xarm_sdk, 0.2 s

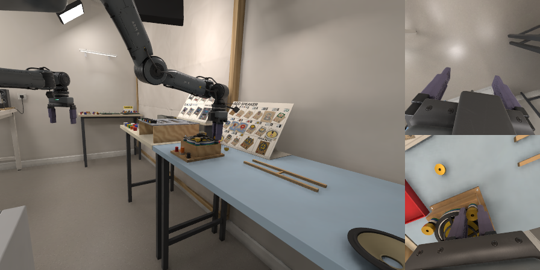R 353 -610 895, 1 1 -100, -92 -39 -1, 25. L 428 180 926, 0 0 -100, 0 -100 0, 94. Camera -510 -545 1055, 98 0 -18, 1 -100 4
right.set_servo_cartesian([353.1, -609.8, 894.8, -179.4, 0.4, -67.0])
right.set_gripper_position(222)
left.set_servo_cartesian([427.9, 179.7, 926.5, -180.0, 0.0, 0.0])
left.set_gripper_position(850)

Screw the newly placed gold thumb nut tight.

right.set_servo_cartesian([353.3, -609.9, 894.8, -179.4, 0.6, -80.6])
right.set_gripper_position(3)
left.set_servo_cartesian([427.8, 179.5, 926.6, -180.0, 0.0, 0.0])
